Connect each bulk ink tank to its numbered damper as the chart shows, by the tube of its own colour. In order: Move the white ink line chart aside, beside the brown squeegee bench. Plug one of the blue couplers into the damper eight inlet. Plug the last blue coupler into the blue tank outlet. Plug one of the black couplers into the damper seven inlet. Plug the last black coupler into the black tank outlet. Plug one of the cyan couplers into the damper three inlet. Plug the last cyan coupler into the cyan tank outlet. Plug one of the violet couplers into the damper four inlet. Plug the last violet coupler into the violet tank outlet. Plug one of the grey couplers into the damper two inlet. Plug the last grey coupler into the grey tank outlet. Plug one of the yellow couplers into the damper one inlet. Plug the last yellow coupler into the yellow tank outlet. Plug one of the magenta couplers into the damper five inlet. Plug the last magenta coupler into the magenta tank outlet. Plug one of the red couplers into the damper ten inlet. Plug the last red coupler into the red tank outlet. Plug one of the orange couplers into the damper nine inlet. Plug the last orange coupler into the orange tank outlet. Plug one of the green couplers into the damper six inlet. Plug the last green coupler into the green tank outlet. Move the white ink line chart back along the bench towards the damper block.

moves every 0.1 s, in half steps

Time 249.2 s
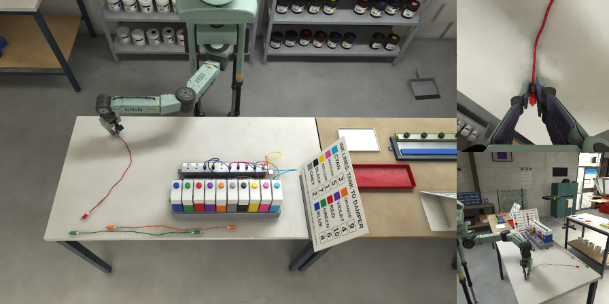C560 R366856488494600504434499425012e458807502

R530432489481510499500
R551414487470516498500e551436494
R578416489461520497500e582424491
R599432491456524493500e601430492
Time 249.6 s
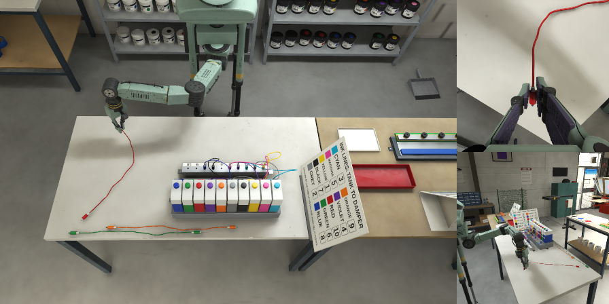C560 R379839486494598480426482436012e469795501

R618448492452526488500e613434499
R624462494451524486500e613458499
R627468493453522484500e609478501
R629470490451522483500e614472511
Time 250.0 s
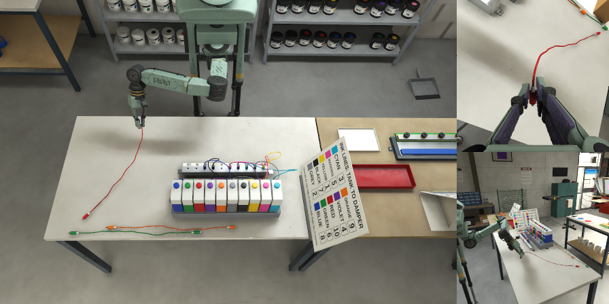C560 R406830484495585447413470460012e495785500

R625474482452520481500e609478518
R625476471451518480500e609498518
R615488451452516478500
R610498433451514476500e604514526
